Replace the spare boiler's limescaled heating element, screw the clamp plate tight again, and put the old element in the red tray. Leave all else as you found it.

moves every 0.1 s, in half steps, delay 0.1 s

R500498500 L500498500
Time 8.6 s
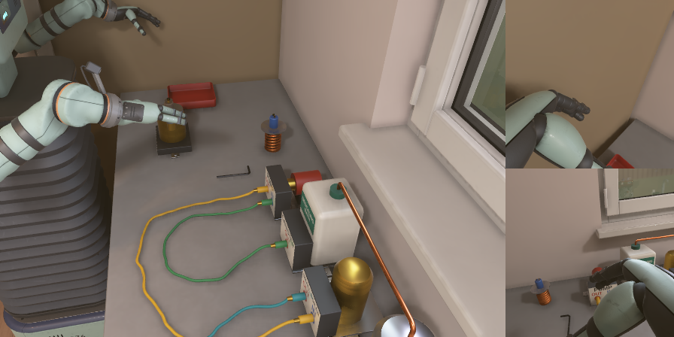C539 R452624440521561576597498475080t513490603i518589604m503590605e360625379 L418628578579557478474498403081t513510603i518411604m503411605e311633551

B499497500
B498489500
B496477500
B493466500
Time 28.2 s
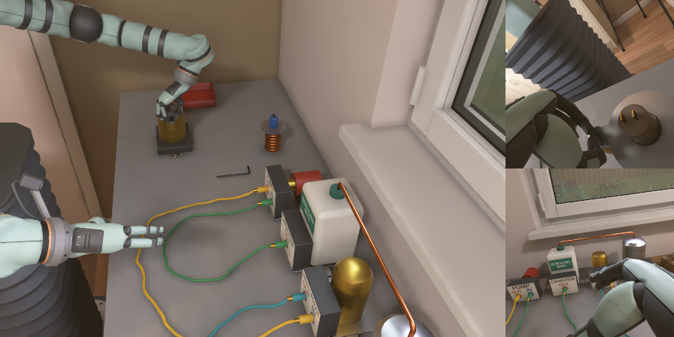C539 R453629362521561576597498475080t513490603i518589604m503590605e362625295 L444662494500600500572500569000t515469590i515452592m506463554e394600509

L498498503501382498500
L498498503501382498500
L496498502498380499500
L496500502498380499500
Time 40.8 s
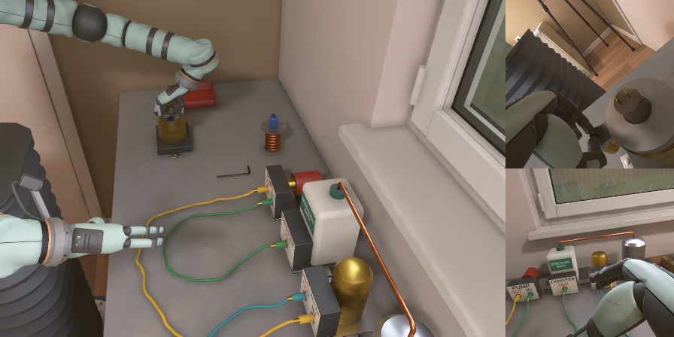C539 R453629362521561576597498475080t513490603i518589604m503590605e362625295 L444662494500600499592500539000t514470591i515451592m505464562e398598505

Lt502493496i502508495m500500497
Lt502488493i503512492
Lt502490495i502510494m500500497
Lt501494497i502507496m500500497
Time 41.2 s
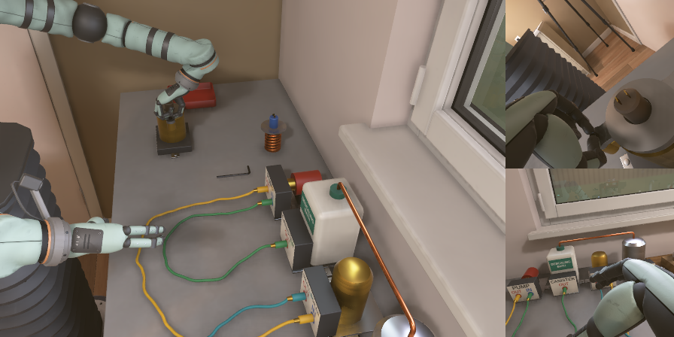C539 R452629362521561576597498475080t513490603i518589604m503590605e362625295 L444662494500600500592500539000t515470590i515452591m506464560e398598505

hold
Lt502493496i499508495m500500497
Lt502496498i499506497
Lm500500497
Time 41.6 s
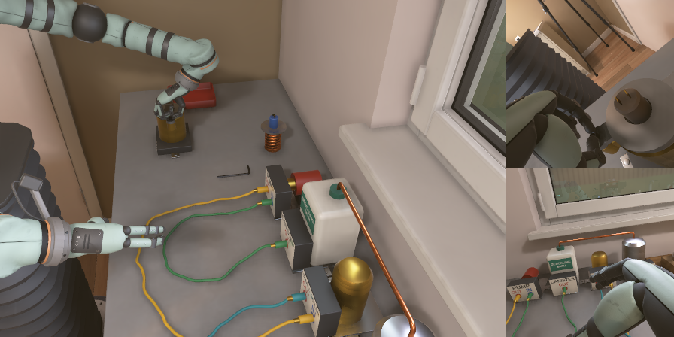C539 R452629362521561576597498475080t513490603i518589604m503590605e362625295 L444662494500600500592500539000t514469590i517452591m506464557e398598505

Lt502494497i500507496
Lm500500498
Lt502495498i501506497m500499498
hold
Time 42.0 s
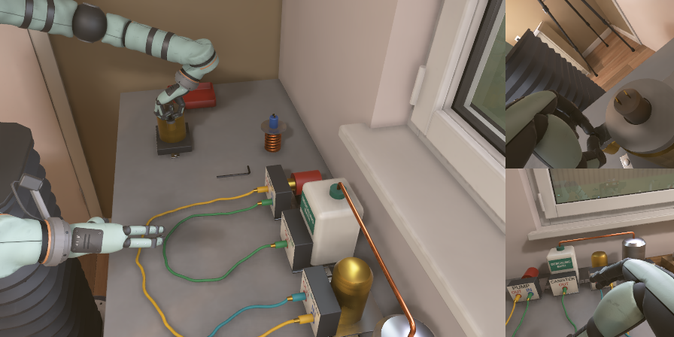C539 R452629362521561576597498475080t513490603i518589604m503590605e362625295 L444662494500600500592500539000t514470590i515452591m506463553e398598505

Lt502494497i502507496
Lt502492496i502509495
Lt502490495i502510494
L499498502501482498500t502488493i502512492
L498498503501436498500t502487493i500514491
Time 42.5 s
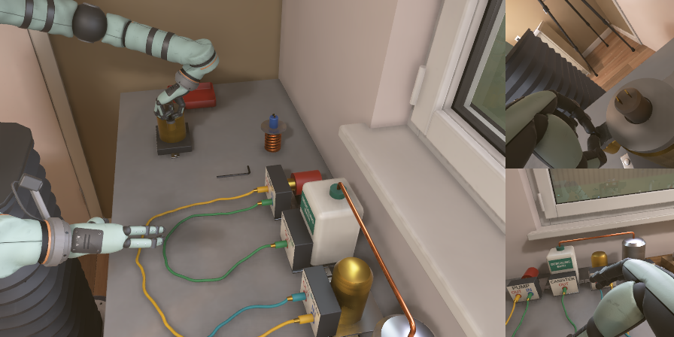C539 R453629362521561576597498475080t513490603i518589604m503590605e362625295 L444662494500600500592500539000t515469590i518452591m506462552e398598505

L498498503500398500500
L499498504500384500500t503489493i502512492
L498498503500382500500t503487492i502513491
L496498505500380500500
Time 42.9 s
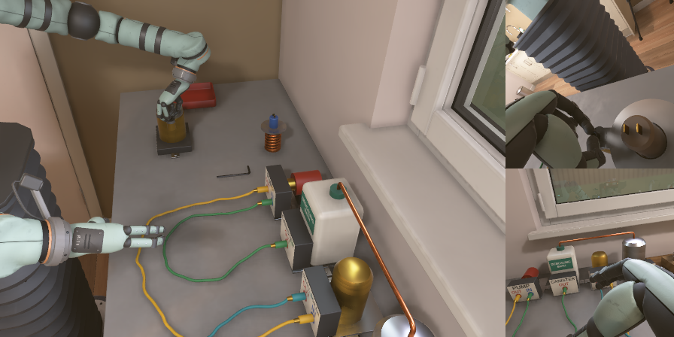C539 R453629362521561576597498475080t513490603i518589604m503590605e362625295 L444662494500600500559500580000t514469590i516453591m506462552e389600513

L495498504498380499500
L495500504500382497500
L493500502501382498500
L493500502500384500500
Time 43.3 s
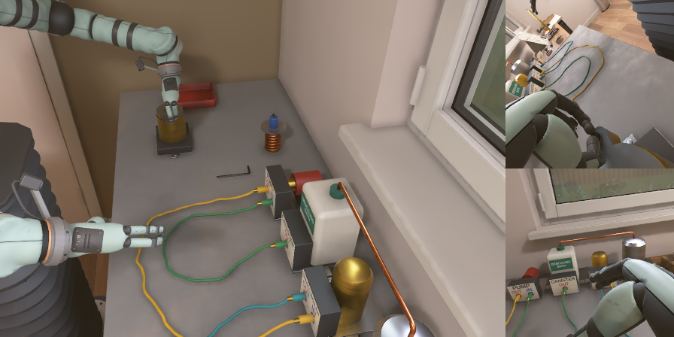C539 R452629363521561576597498475080t513490603i518589604m503590605e362625295 L445662495500600501463499593000t514469590i517453591m506462552e368602524

L493500500498390499500
L491500496498394499500e449532495
L492500494500396497500e457570471
L494500495500390497500e474584451
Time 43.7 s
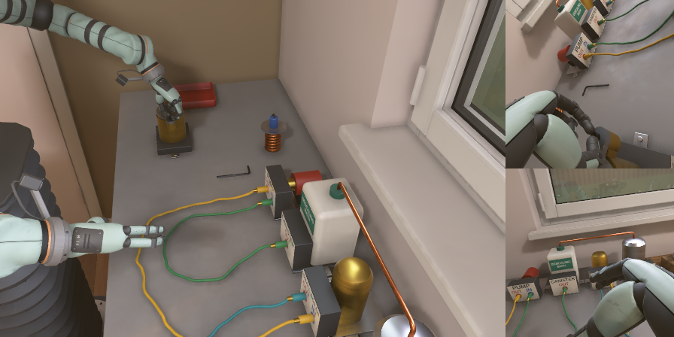C539 R453629363521561576597498475080t513490603i518589604m503590605e362625295 L444662495498600500406498535000t513469589i516452591m506462552e356602528

L495500494500384497500e497592433
L496498495501382498500e519596413
L498498493501380498500
L499498494501380498500t505487493
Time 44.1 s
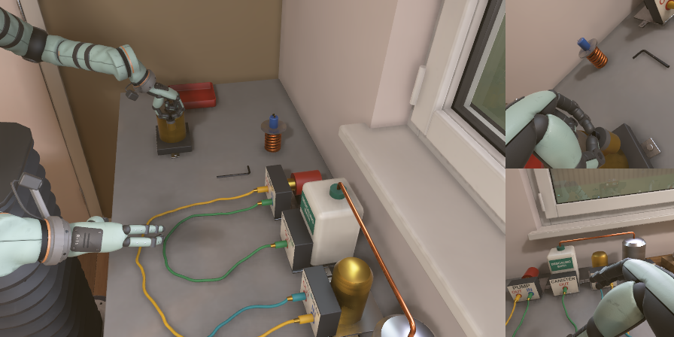C539 R452629363521562576597498475080t513490603i518589604m503590605e362625295 L443662496499600499407499462000t513469589i517452591m506462552e354621515

L499498494503386500500t504489494i501511493
L500498493502426501500t501496498i500504498
L500500493502472501500t499500500i500499500
L501500496t500502500i500499500
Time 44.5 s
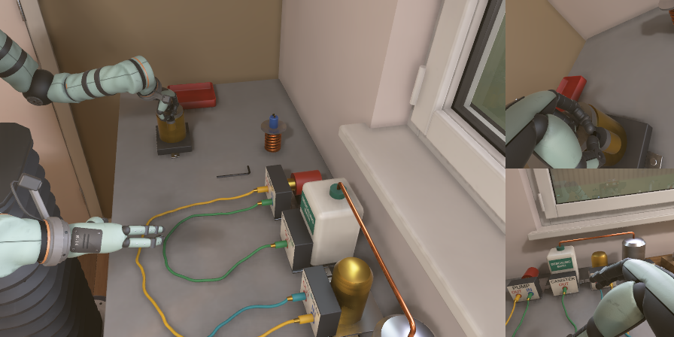C539 R452629362521561576597498475080t513490603i518589604m503590605e362625295 L443661495500600500469500405000t514469590i517452592m506462552e364635488

Lt500503500i500498499
Lt500504500i500498500
Lt500502500
Li500499500
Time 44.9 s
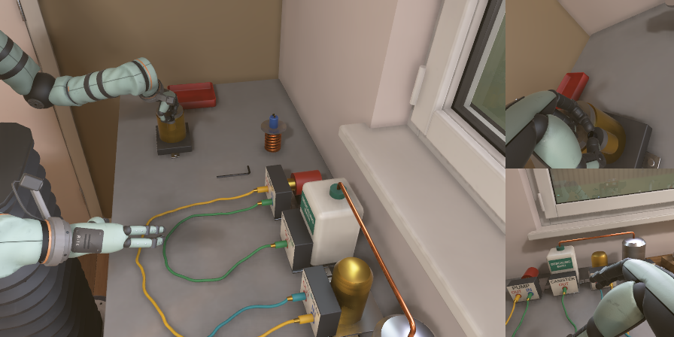C539 R453629362521561576597498475080t513490603i518589604m503590605e362625295 L443662495500600500471500404003t513471589i517450591m506462552e365635487

hold
hold
L500496503500544500500i499499500m500501502e476476569
L500496503500590500500t501501501m500501506
L496498505499606502500m500501506
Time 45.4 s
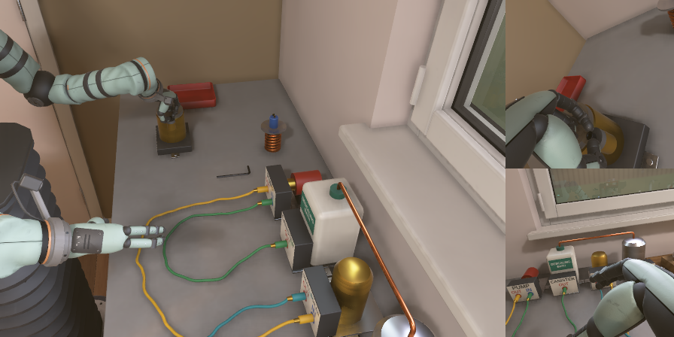C539 R453629362521561576597498475080t513490603i518589604m503590605e362625295 L444661494500600500459500409004t513472589i516448591m506463553e363634492

L496498505497608500500i499500500m500500505
L498498503497608500500m500500504
L500496500497608500500m500500503
L500496500497608500500m500500502
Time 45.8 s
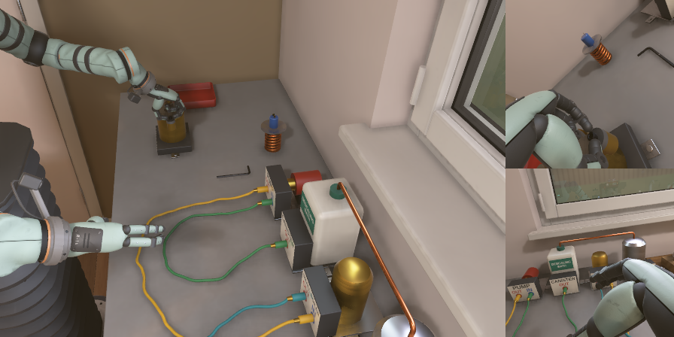C539 R452629363521561576597498475080t513490603i518589604m503590605e362625295 L444662495499600501406499466005t514473590i515448591m506464560e354617517

L499496502498608499500
L500494503498606499500
L502494504497604500500m500500501
L503492502497606500500
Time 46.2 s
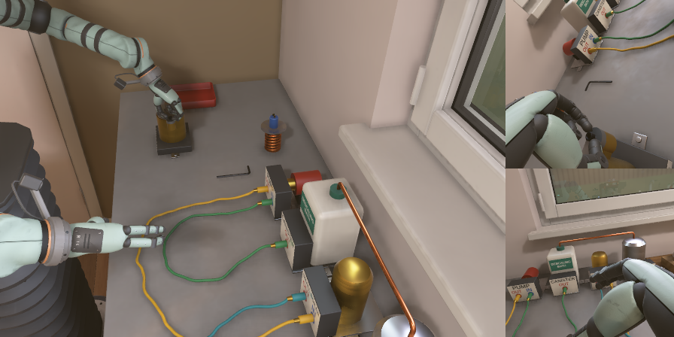C539 R452629363521561576597498475080t513490603i518589604m503590605e362625295 L443662495499600501406498535005t514473590i515448591m506464562e357600528

L501492498497606498500
L500494497497606498500
L501494496499608502500
L501496496499608502500
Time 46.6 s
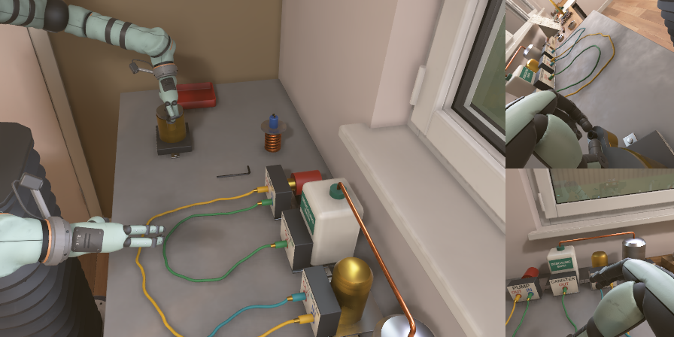C539 R452629363521561576597498475080t513490603i518589604m503590605e362625295 L444662495500600500469500595005t514473590i515448591m506464562e369600525

L498496496500606500500
L497496498502606501500
L497496498502608501500
L497496498503608500500
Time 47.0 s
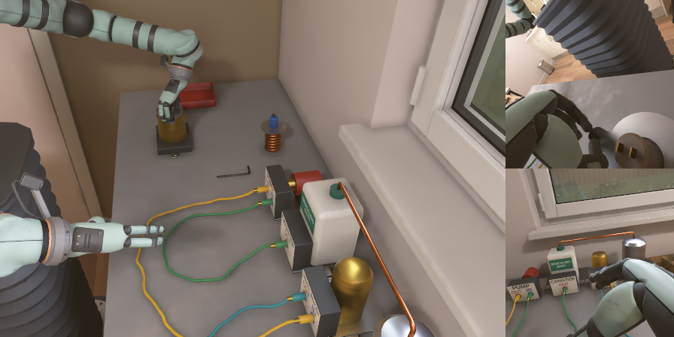C539 R453629363521562576597498475080t513490603i518589604m503590605e362625295 L444662494500600499547501588005t514473590i515448591m506464562e388599514

L496496499503600500500t500498500i500502500
L497496500502562501500t500495500i500504500
L500496500502522501500i500505500
L497496500503504500500i500505500
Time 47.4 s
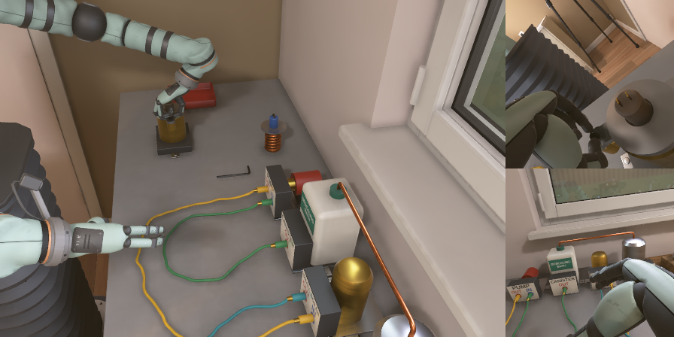C539 R453629362521561576597498475080t513490603i518589604m503590605e362625295 L444662494500600499591500540002t514471590i515450591m506464562e398598505

Lt500502500i500501500
Lt501496497i501505496m500500499
L499498502t502490494i502510493m500500497
Lt503486492i503513492
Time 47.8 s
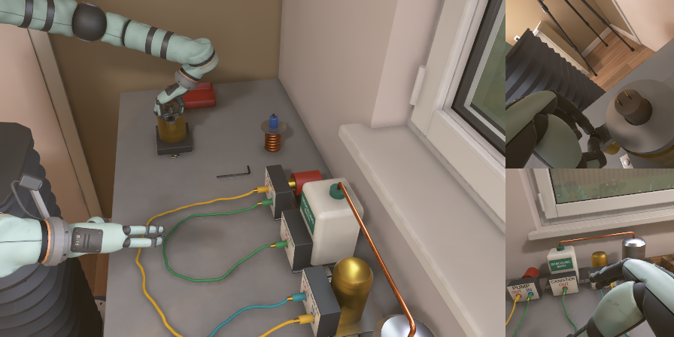C539 R452629362521561576597498475080t513490603i518589604m503590605e362625295 L444661494500600500592500539000t514470590i515452591m506464562e398598505

Lm500500497
L499498502t502486492i503514492m500500497
hold
Lm500500497
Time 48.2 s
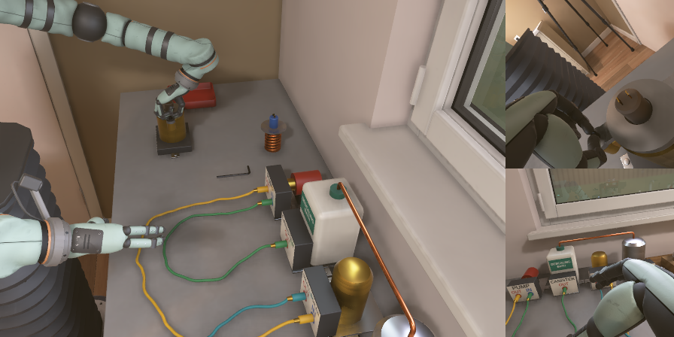C539 R452629362521561576597498475080t513490603i518589604m503590605e362625295 L444661494500600500592500539000t515469590i515452591m506464558e398598505

Li503514491
L498500503500492500500
L498500503500450500500m500500498
L498500503500406500500
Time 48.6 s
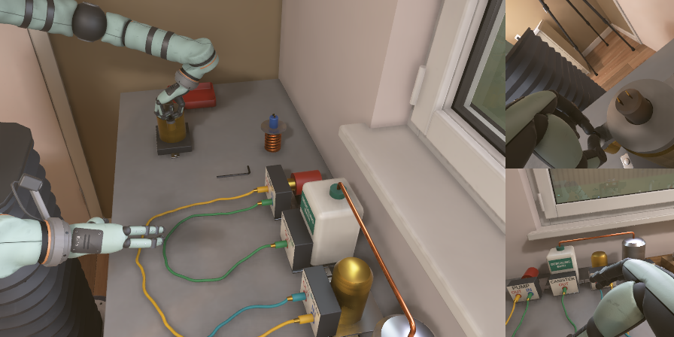C539 R452629362521561576597498475080t513490603i518589604m503590605e362625295 L444661494500600500591500541000t515469590i515452592m506464555e398598505

L498500503500386500500
L496500505500380500500m500499499
L496500505500380500500
L495500504498380499500
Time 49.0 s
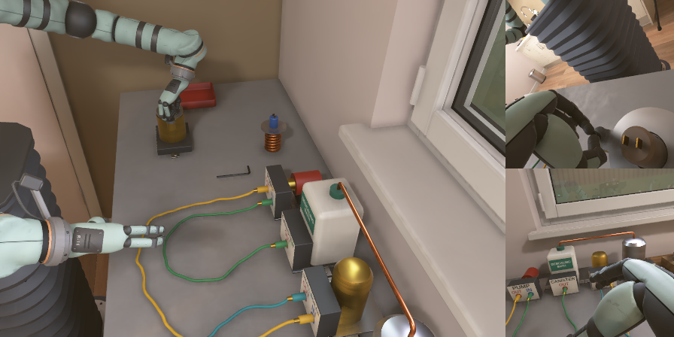C539 R453629363521561576597498475080t513490603i518589604m503590605e362625295 L445661494500600501546500589000t516469590i515452592m506464554e386600516

L495500504500380497500e402500552
L495500504501382498500
L495500504500384500500
L494500501498386499500e436496520
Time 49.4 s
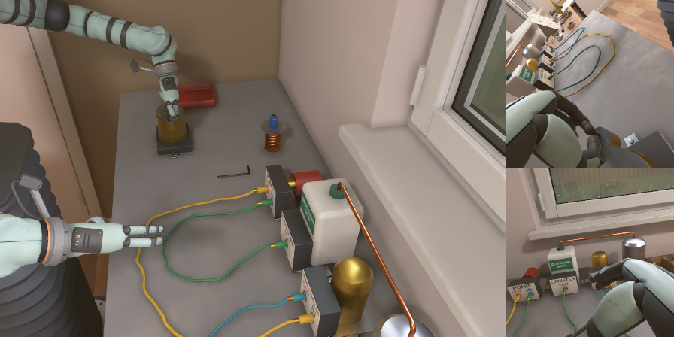C539 R452629363521561576597498475080t513490603i518589604m503590605e362625295 L444661495499600501459499591000t515469590i515452592m506463553e366599526

L494502495500390497500e437546491
L494502495500388497500e449578468
L495500496500384497500e469588450
L495500496500380497500
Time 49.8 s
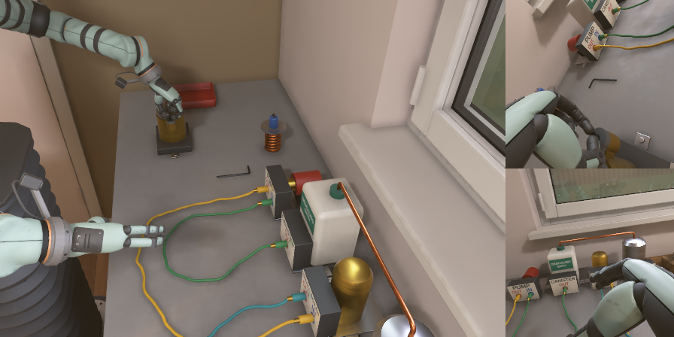C539 R452629363521562576597498475080t513490603i518589604m503590605e362625295 L444661495498600501402498520000t514469590i515452592m506463553e354606526

L497500498500378497500
L498500496501380498500
L498500496501380498500
L500500497501384498500t502489494i503512492m500499499
